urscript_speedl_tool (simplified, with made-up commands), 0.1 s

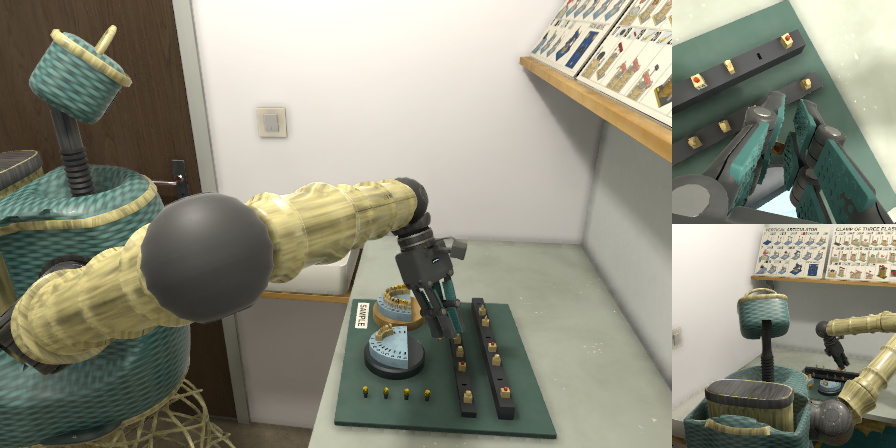R 176 516 714, 30 88 -37, -77 0 -64, 12. Base. Camera 646, -1 40 91, 100 4 0

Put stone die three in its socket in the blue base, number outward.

speedl(in_tool([-0.100, -0.036, -0.065, 0.72, 0.02, -1.36]), a=5)
rq_move(255)
set_base([0.000, 0.000, 0.00])
